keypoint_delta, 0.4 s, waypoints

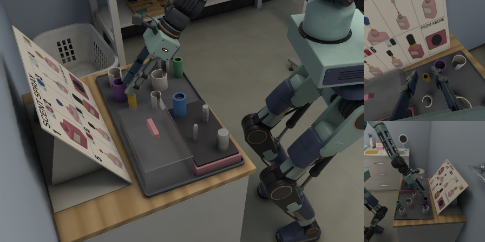R -163 702 886, -60 78 -16, -26 0 97, 43. Camera 803, -2 69 72, 100 3 0

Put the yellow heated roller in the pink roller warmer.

R500541500498501507502501494
